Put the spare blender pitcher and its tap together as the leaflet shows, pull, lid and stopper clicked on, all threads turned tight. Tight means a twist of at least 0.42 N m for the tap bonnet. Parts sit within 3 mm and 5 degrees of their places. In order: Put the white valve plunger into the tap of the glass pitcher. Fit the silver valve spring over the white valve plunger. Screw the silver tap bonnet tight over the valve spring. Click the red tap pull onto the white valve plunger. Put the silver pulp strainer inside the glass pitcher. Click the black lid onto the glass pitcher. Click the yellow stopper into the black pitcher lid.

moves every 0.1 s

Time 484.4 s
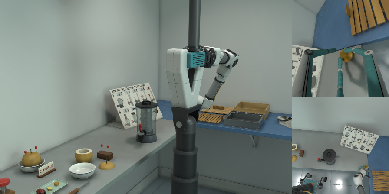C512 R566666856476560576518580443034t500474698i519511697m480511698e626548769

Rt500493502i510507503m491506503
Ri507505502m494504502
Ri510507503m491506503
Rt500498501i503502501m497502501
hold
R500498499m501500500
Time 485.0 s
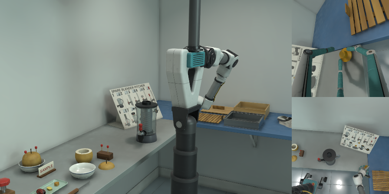C512 R566666856476560576518580442048t500470700i526516700m473515700e626549769

Ri491494500m510495500
hold
hold
hold
Ri497499500m502498499
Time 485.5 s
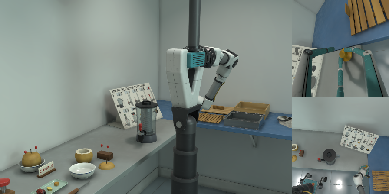C512 R566666856476560576518580442036t500470700i519510700m482511700e626549769

Ri496499499m503497498
Ri494499499m504497498
Ri494499498
Ri493499498m505499499
Rm506501499
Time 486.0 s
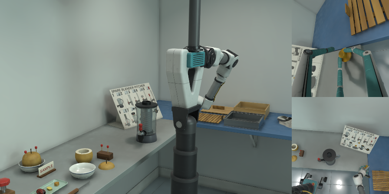C512 R566666856476560576518580442034t500470700i517510699m482509699e626549769

hold
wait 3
R500498499
hold
hold
R500490499
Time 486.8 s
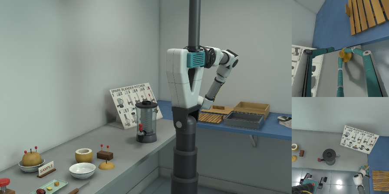C512 R566666856476560576518580442034t500470700i517510699m482510699e626549769

R499482497501499500500
R493471488501496501500
R486463477501492502500
R478458466501488503500
R474456459501485503500
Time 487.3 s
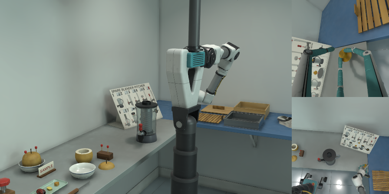C512 R561653849468559574522581445034t500470700i517510699m482510699e628537768

R471457455502483503500
R470458454502481503500
R470459453503480503500
R470459453503479502500
R470459453503479502500
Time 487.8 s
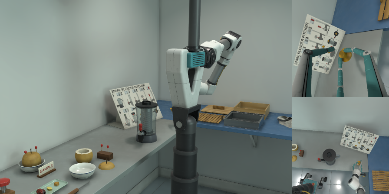C512 R548636829447555565533584456034t500470700i517510699m482510699e629520766

R469459454503478501500
R469459454503478501500
R468459454503477500500
R468459453503477499500
R468460453503477498500
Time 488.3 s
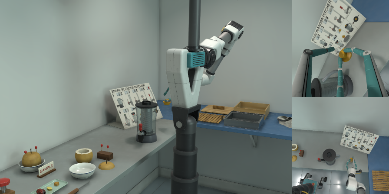C512 R534619809429553547545585472034t500470700i517510699m482510699e629506760

R468461453502478497500
R467461453501478497500
R466463452500478496500
R465465451500478496500
R463469449499479496500
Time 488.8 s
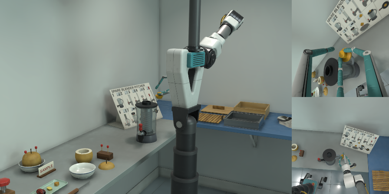C512 R520604788421556524555583489034t500470700i517510699m482510699e626491754

R462473448498480496500
R461481446497481497500
R461489446497483497500
R464500449497485498500
R470507456498488499500
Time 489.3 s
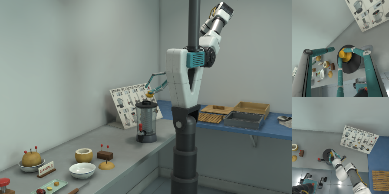C512 R504599765420560502560580501034t500470700i517510699m482510699e611480755

R480507470499492500500
R490504484499496500500
hold
hold
hold
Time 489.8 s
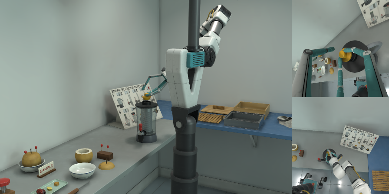C512 R500600760420560497560580503034t500470700i517510699m482510699e609483759

hold
hold
hold
R501500498
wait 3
R499500497
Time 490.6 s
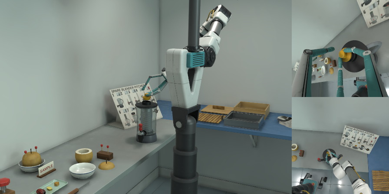C512 R501601760420560497560580503034t500470700i517510699m482510699e609483759

R499501498
R498503498
R499505498500500501500
R499506498
R500506498
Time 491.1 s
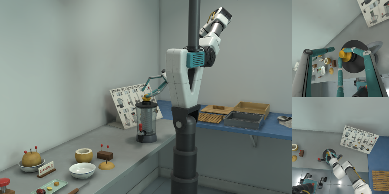C512 R500603759420560497560580503034t500470700i517510699m482510699e611487761

R500506498
R500506498
R500506498
R500506498
R500506498
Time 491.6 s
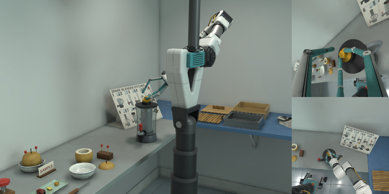C512 R500606759420560497560580503034t500470700i517510699m482510699e612491763

hold
hold
hold
hold
R500503498
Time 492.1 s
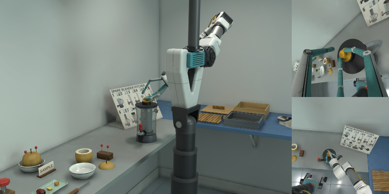C512 R500607759420560497560580503034t500470700i517510699m482510699e613493764

R501508498
R502511498
R503513498
R502513498i499504501m500503501
R502514498500500499500i499508502m500507502
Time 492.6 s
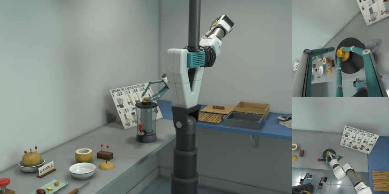C512 R501610760419559497559581503031t500470700i518503698m483503698e615498765

R502516499i498515503m501514503
R502518499i498520503m500521504
R502521499i501522505m498523505
R502523499i503523505m494525505
R501523500
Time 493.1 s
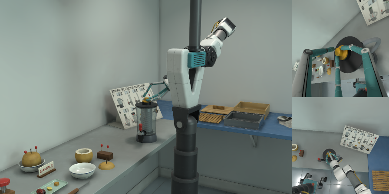C512 R502612759418557497557582504032t500470700i520496697m484496697e617501766

R500520500
R498513500
R497506499
R496501499
R495496499
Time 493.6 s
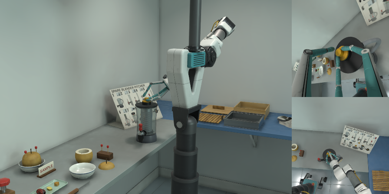C512 R501610759419558497558581503031t500470700i519501699m483501698e617500766

R495493499
R496492498
R498495498i498504499m500504500
Ri497502498m501501499
Ri495498496m502497498
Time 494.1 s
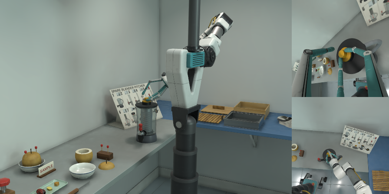C512 R500608760420560497560580503036t500470700i519512700m482511700e613494764

Ri494497496m503497497
Ri493496496m504496497
Ri493495498m506496498
hold
R500498497i500500502m501500501
R500497497i500501500
R500494498t500499500m499500499
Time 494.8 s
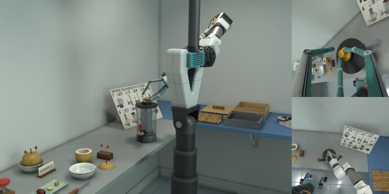C512 R500608760420560497560580503035t500470700i519511699m482510699e613494764

R503486498t500498500i500500498m499500499
R506476498t500497500i501500499m498501499
R514466498t500497500i502501499m497502500
R520458498t500493500i510506501m490507501
R525455498i512507502m489507501e485440448
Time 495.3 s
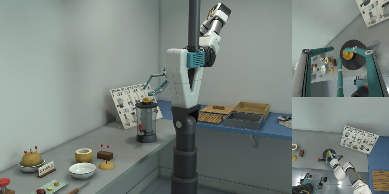C512 R504598760420560497560580503044t500465700i521512698m477512698e608477755

R527453498t500497500m491506501e497449444
R528454498i505503501m495503500e507460442
R527456499i502501500e522473444
R519469499m499501500e523488461
hold
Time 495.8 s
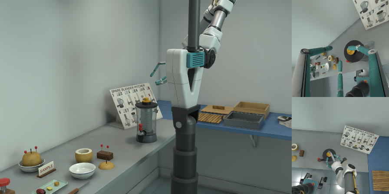C512 R515580760420560497560580503061t500462700i532518699m468518699e612461732

hold
hold
R499499500
hold
hold
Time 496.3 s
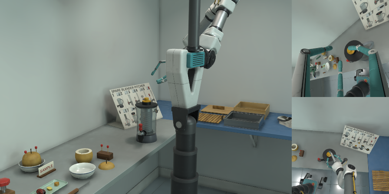C512 R516579760420560497560580503062t500462700i532518699m468518699e613461730

hold
hold
hold
R500499498
hold
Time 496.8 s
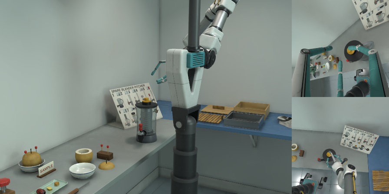C512 R516579760420560497560580503062t500462700i532518699m468518699e613461730

hold
hold
hold
hold
hold
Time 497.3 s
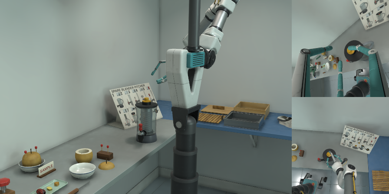C512 R516579760420560497560580503062t500462700i532518699m468518699e613461730

done
